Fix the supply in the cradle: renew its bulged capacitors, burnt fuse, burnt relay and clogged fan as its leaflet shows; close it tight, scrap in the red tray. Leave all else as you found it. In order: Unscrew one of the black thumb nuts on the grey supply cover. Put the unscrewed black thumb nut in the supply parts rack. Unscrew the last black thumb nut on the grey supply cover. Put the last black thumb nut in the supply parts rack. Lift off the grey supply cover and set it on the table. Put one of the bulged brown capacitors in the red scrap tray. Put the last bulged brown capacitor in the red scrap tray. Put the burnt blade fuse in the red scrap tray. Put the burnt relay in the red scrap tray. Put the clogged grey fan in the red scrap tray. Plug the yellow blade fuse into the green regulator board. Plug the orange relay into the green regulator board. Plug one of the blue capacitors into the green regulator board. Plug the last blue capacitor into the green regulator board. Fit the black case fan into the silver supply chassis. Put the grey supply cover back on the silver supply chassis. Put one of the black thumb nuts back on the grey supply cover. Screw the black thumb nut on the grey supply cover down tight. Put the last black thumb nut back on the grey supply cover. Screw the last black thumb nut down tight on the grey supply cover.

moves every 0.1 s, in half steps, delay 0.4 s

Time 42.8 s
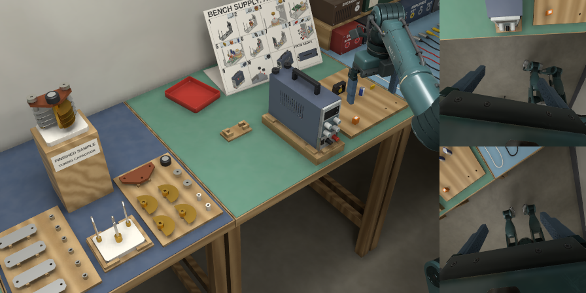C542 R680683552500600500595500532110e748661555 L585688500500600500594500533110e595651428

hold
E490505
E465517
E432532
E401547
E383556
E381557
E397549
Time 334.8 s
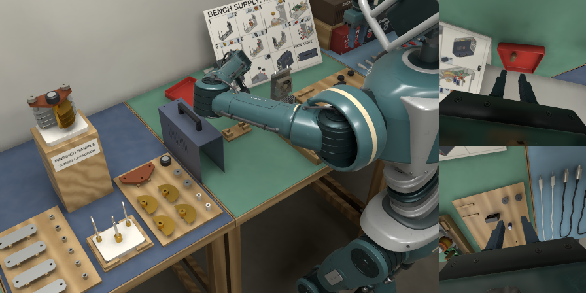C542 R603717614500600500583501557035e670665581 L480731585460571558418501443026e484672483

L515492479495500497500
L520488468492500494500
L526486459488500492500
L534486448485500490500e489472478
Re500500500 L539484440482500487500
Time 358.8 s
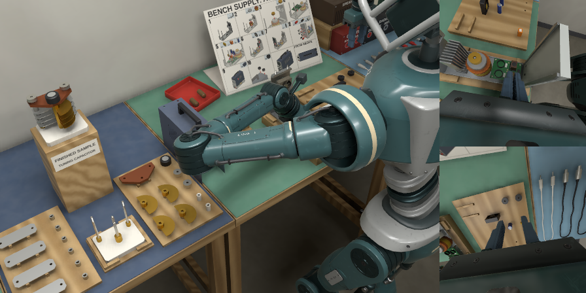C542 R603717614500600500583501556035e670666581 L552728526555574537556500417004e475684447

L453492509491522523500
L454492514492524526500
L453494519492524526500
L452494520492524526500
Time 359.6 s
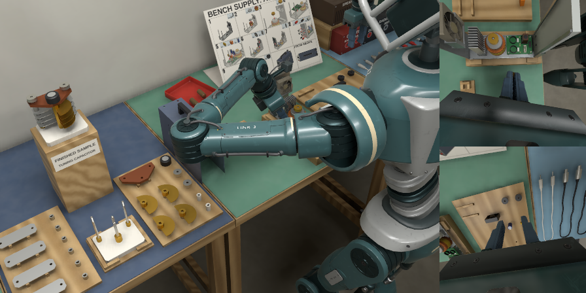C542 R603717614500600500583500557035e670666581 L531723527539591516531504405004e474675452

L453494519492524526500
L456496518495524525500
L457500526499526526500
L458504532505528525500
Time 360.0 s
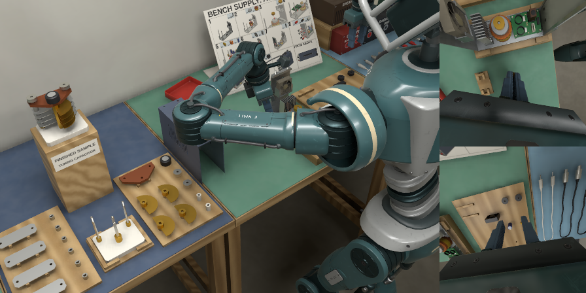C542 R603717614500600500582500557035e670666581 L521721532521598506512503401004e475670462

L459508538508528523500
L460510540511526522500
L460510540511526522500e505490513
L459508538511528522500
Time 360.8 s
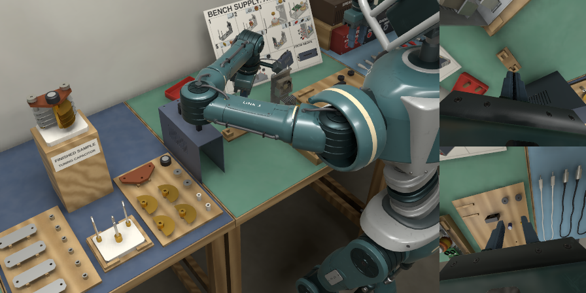C542 R603717614500600500583501557035e670666581 L502723546487599511469506405004e478666472

L464508538511526522500
L465510539511528522500
L463510540510528524500
L463514540510526524500
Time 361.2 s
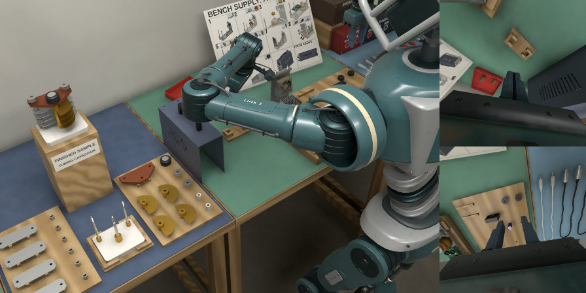C542 R603717614500600500583501557035e670666581 L494725554474594522449506414004e479666473

L461524549514522519500
L459532559516520516500
L458536568517516517500e513522524
L459538574520514516500
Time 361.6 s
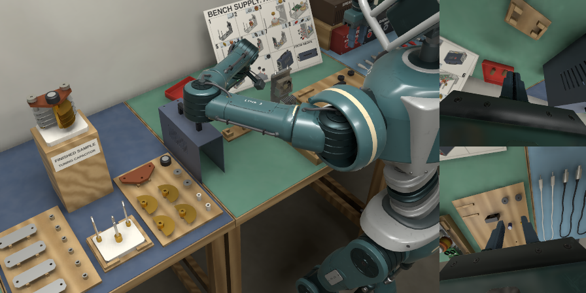C542 R603717614500600500583501557035e670666581 L486727563463586535432501427004e479668474

L459538574521514515500
L461540568517514514500
L470540554512510511500
L477542540508506506500
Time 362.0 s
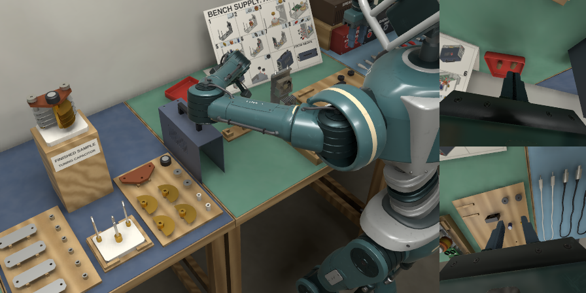C542 R603717614500600500583501557035e670666581 L477735578459576551423500437004e482674480

L485542526
L490540518
L494530513
L497522508
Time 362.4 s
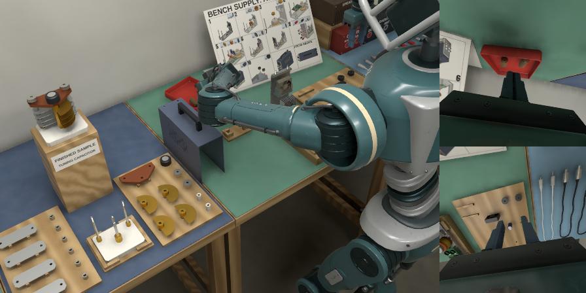C542 R603717614500600500583500557035e670666581 L469744590458567561418499443004e488681486

L498512503
hold
hold
hold
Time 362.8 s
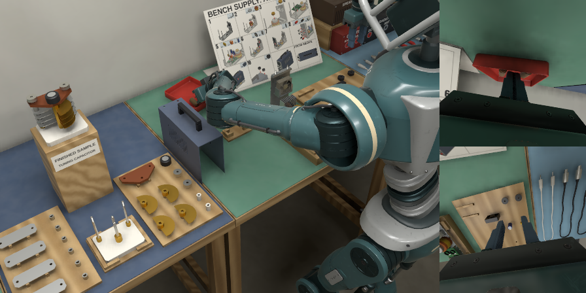C542 R603717614500600500583501557035e670666581 L468751593458567561418500443004e492686490

L498500499500500500515
L500500500500500500507
hold
hold
hold
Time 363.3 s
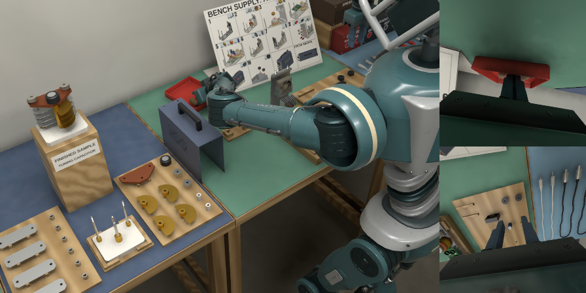C542 R603717614500600500583501557035e670666581 L468752593458567561418500443004e492686490

hold
hold
hold
hold
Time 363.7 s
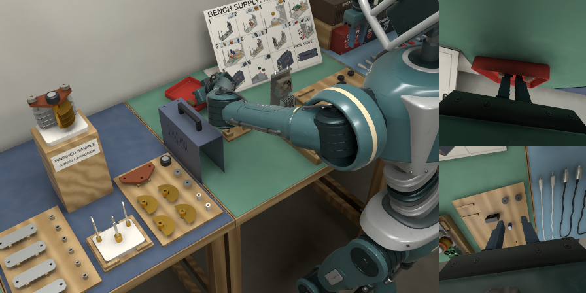C542 R603717614500600500583501557035e670666581 L468752593458567561418500443011e492686490

hold
hold
hold
hold
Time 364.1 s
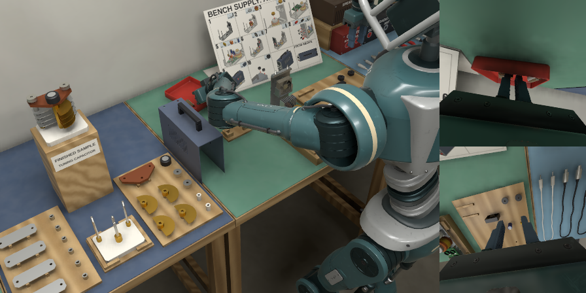C542 R603717614500600500583501557035e670666581 L468752593458567561418500443011e492686490

hold
hold
L503488495
L507476490
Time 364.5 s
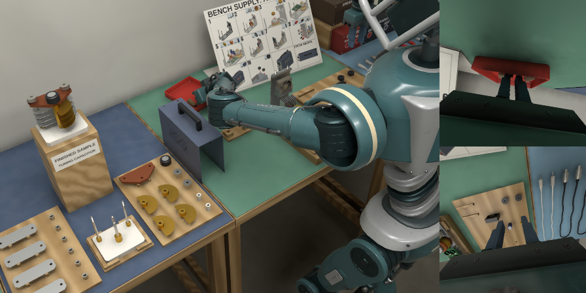C542 R603717614500600500583501557035e670666581 L468752593458567561418500443011e492686490

L510466485
L513462477498498499505
L524460465493498495500
L535462453487500491500
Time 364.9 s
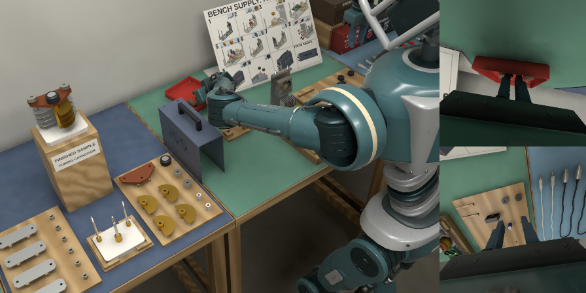C542 R603717614500600500583501557035e670666581 L468750592458567561418500443011e490685489

L544464440482500487500e472456466
L549464432480500486500
L550464428480500486500
L548460431481500485505
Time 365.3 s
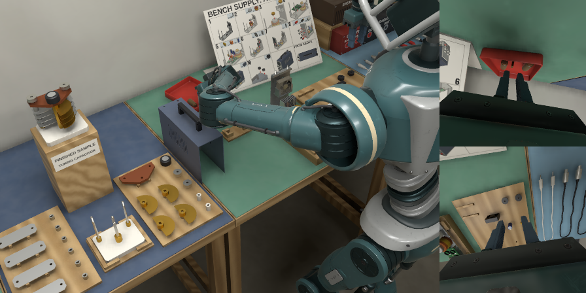C542 R603717614500600500583501557035e670666581 L473742586459570559418500442016e485678482

L545460431480500486500
L542460432480500486504
L547464433479500485500
L555470431477500484500e494470481
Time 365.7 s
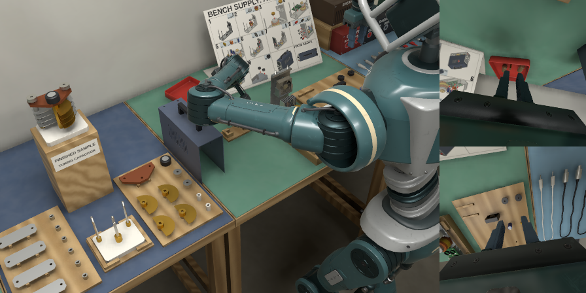C542 R603717614500600500583501556035e670666581 L483733571466581548418500442016e479670474

Re500500500 L567484432472500481500
L575494433469500478504
L577500434467502477500
L573496434469500478500e503490507
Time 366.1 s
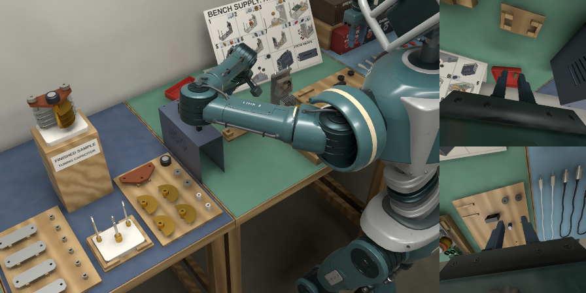C542 R603717614500600500583501557035e670666581 L493725556475590536418500442022e477664468

L573494429469500478500
L575494430469500478503
L574498439470500477500
L574502449473500479500e508504520
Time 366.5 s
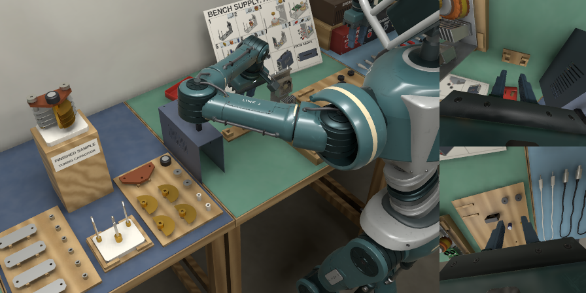C542 R603717614500600500583501557035e670666581 L509723542490598515418500443026e477662468

L581508471479500485500
L588510493485500490500
L592512508488500492500
L591514512490500493500
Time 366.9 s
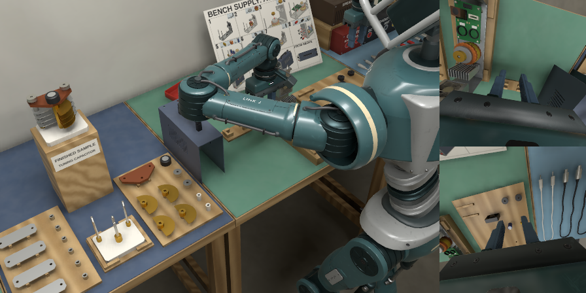C542 R603717614500600500582501557035e670667581 L524722527505600493418501442029e478662471

L583516516493500495500e541510564
L574518520496500495500
L557524523498500496500
L543528522
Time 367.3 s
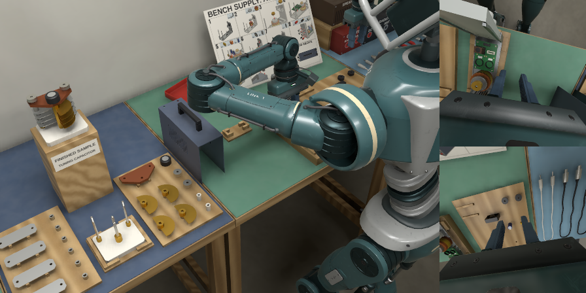C542 R603717614500600500583500556035e670667581 L544724526512598482418500443029e485665485

L530522520
L520514514
L508508506
hold
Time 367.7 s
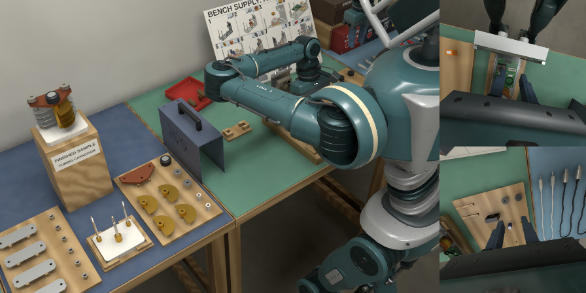C542 R603717614500600500583500557035e670666581 L558729530515597479418500443029e493668495

L500500500
hold
L500500500
L499504502
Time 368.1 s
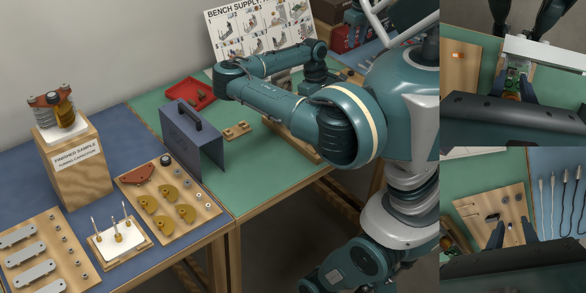C542 R603717614500600500582501557035e670666581 L562732533515597479418500443029e495670498

L499510502500500500503
L500512500
L501512498500500500496
L501512498
L501512498500500500496
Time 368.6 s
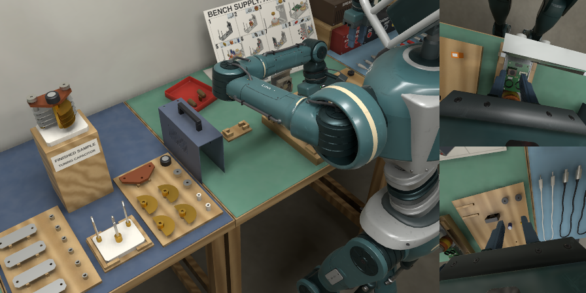C542 R603717614500600500583501557035e670666581 L562732533515597479418501443029e496670498

L500510500
L500510500
L500512500499500502500
L500512500
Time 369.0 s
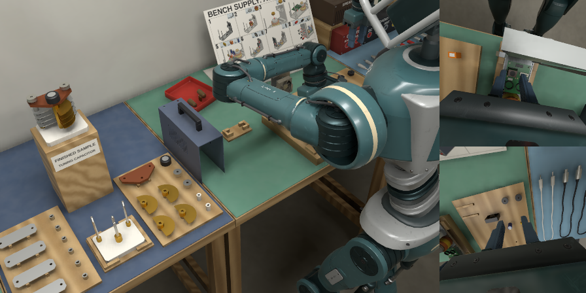C542 R603717614500600500583501557035e670666581 L562735533515597479418501443028e496672498

L500512500
L500512500
L500508500
hold
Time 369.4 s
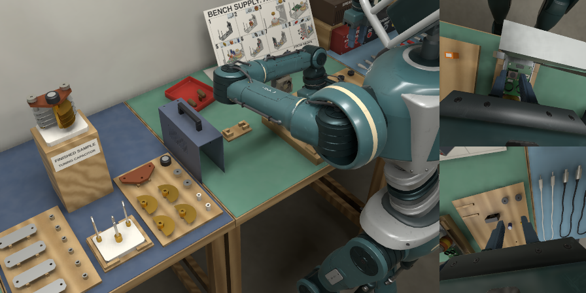C542 R603717614500600500583501557035e670666581 L562738533514597479418500443028e496673498

hold
L500500500500500500472
hold
hold
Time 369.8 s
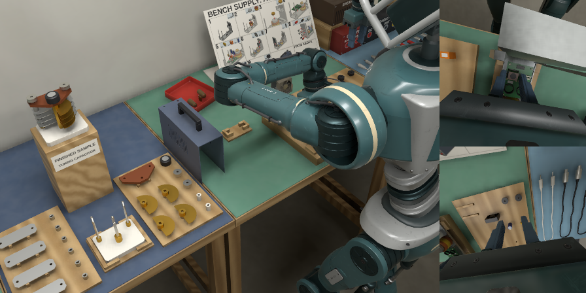C542 R603717614500600500583501557035e670666581 L562740533514597479418500443028e496674498

hold
hold
hold
hold
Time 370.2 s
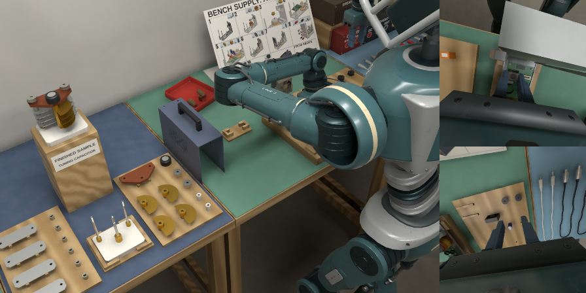C542 R603717614500600500583501557035e670666581 L562740533514597479418500443018e496674498

L500498500
L499496502
L499494502
L499492502
L499494502
L500494500
hold
L500496500
L500496500
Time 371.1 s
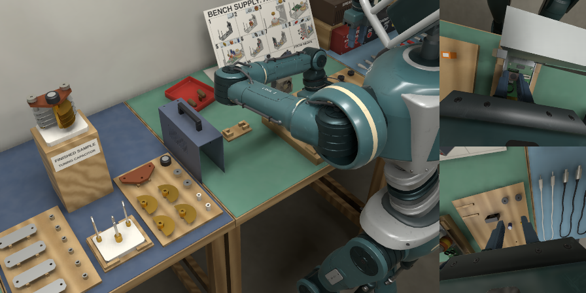C542 R603717614500600500583501557035e670666581 L562739533514597479418500443018e496674498

L500494500
L500490500
L502488501
L502488501
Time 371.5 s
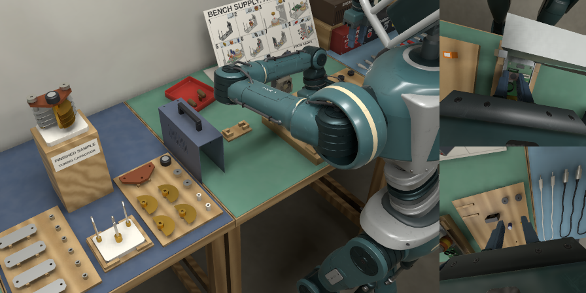C542 R603717614500600500583501557035e670666581 L562738533514597479418500443018e496673498

L500488500
L498490499
L498490499
L499490502
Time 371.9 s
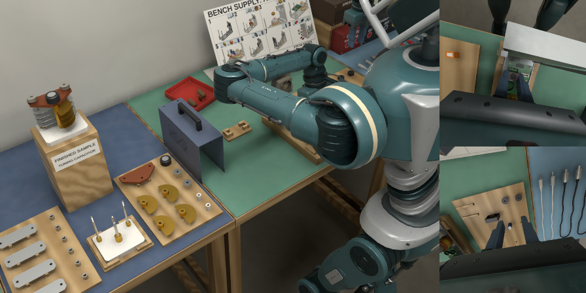C542 R603717614500600500583501557035e670666581 L562736533514597479418500443018e496672498

L499490502
L500490500
L500490500
hold
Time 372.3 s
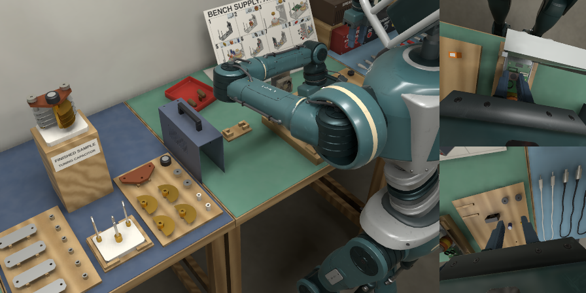C542 R603717614500600500583501557035e670666581 L562733533514597479418500443018e496671498

hold
Re500510500 L493496495
L486490493
L476486486
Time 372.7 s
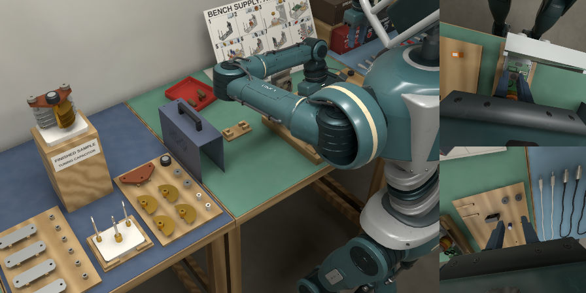C542 R603717614500600500583501557035e670666581 L562731533514597479418500443018e496670498

L466486482
L453488480502502501500
L442486479503500502500
L428486477507500505500
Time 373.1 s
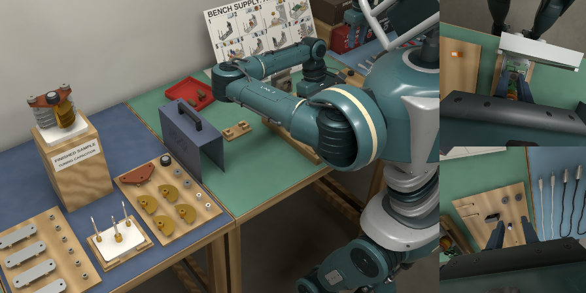C542 R603717614500600500583501557035e670667581 L560730532515597479418500443018e493670495

L417486476508500506500
L412488476508500506500
L413490481510500507500e467484428
L418496506515500513500
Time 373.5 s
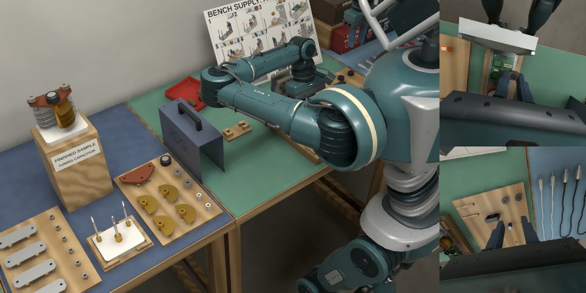C542 R603717614500600500583501557035e670667581 L549727527513597481418500443018e485668485

L420502535522500518500
L422506556526500518500
L422506567530500520500
L422508570531500522500e498498492
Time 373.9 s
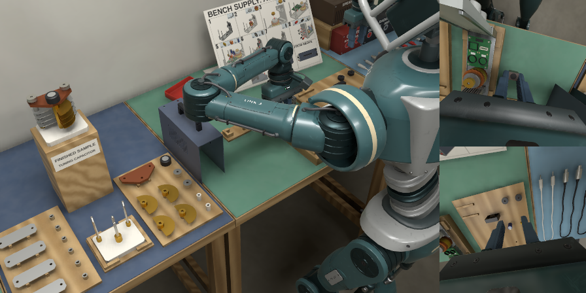C542 R603717614500600500582501557035e670668581 L529724523508599489418501443018e478665470

Re500496500 L424510571533500523500
L428508572533500523500
L433506573531500522500
L433512573530500520500
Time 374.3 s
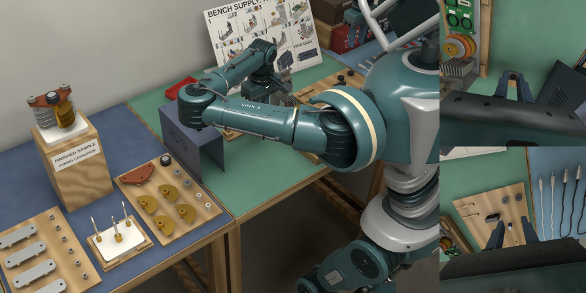C542 R603717614500600500583501556035e670669581 L512725536494599509418500443018e477665466

L432514574530500520500
L437524573528500519500
L442530574525500517500
L446532575526500515500
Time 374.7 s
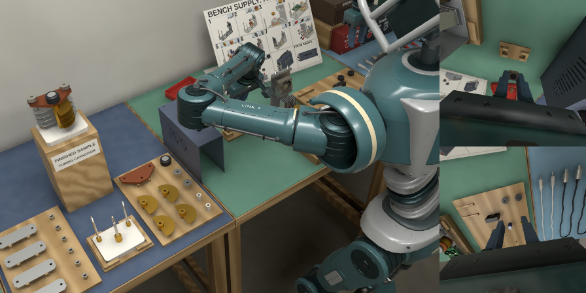C542 R603717614500600500582501557035e670667581 L496727551478592532418500443018e477667467

L446532575526500515500
L450530572523500516500
L455530569521500515500
L464538555516500511500
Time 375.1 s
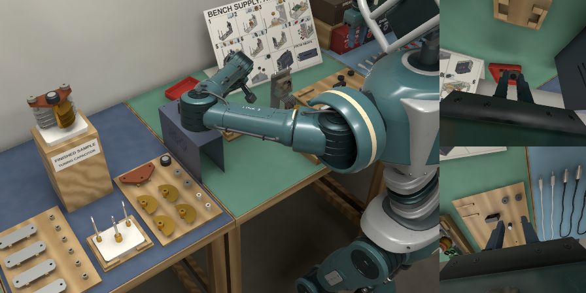C542 R603717614500600500583501557035e670667581 L482732568466581548418500443018e478673472

L473546542511500505500
L484546530506500502500
L490544522
L494534513
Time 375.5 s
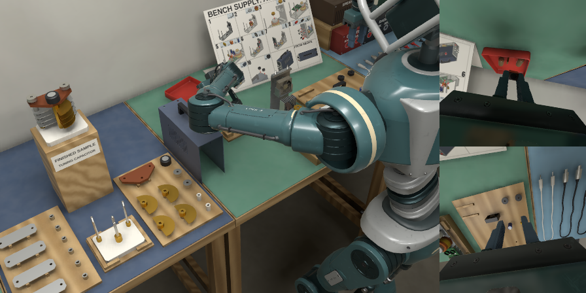C542 R603717614500600500583500556035e670667581 L471739582458567560418500443018e483681479

L495522507
L498512503
hold
hold
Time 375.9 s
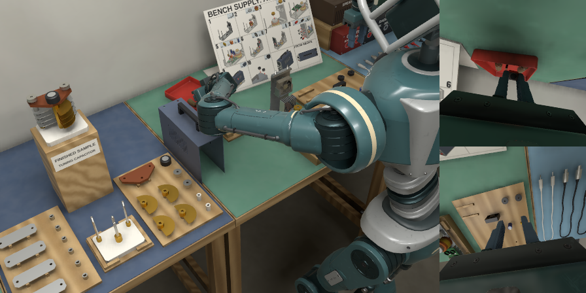C542 R603717614500600500583501556035e670667581 L467749588456565563418500443018e487687484

hold
L499502502500500500500
hold
hold
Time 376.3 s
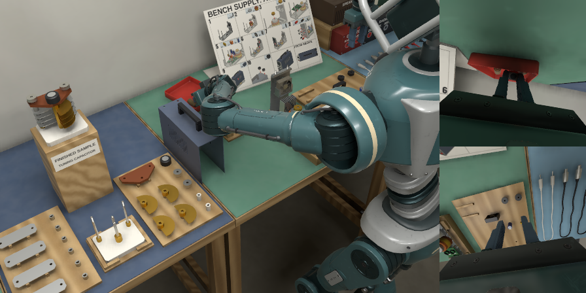C542 R603717614500600500582501557035e670667581 L467749589456564563418500443018e488687485

hold
hold
L500502500500500500515
L500502500500500500508
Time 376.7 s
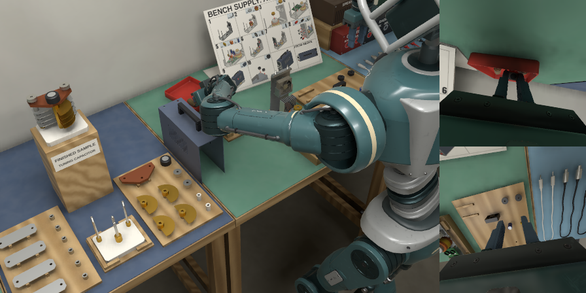C542 R603717614500600500583501556035e670667581 L466749589456564563418500443018e488687485

hold
hold
hold
hold
hold
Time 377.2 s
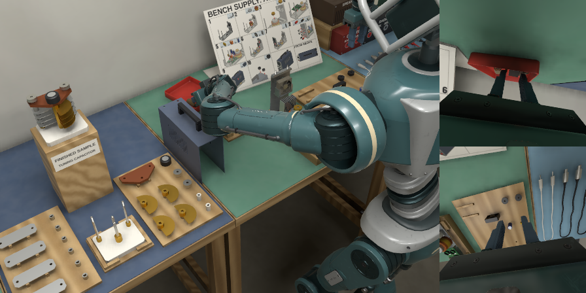C542 R603717614500600500583501557035e670667581 L467749589456564563418499443026e488687485

hold
L501496496499500497500
L501488491
L506472487499500497500
L517460483498502496504
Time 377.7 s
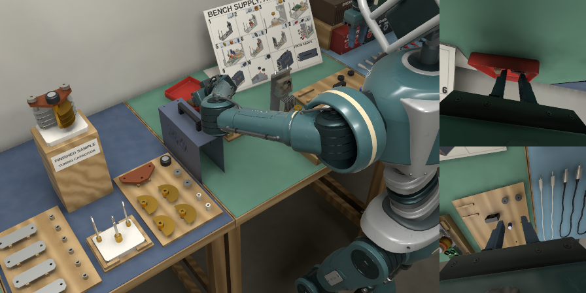C542 R603717614500600500583501557035e670667581 L467749589456564563418499443026e488687485

L525452474492502494500
L532450464485500490509
L541448455480500486500
L549448451479500485514
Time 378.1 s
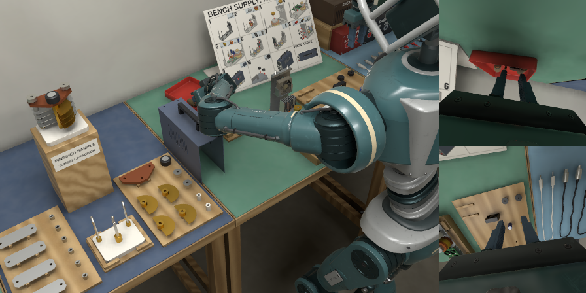C542 R603717614500600500583501557035e670667581 L468745587457565563418501443026e485684481

L552446449477500484500
L554444450477500484510
L556444451477500484500
L559448453475500483505
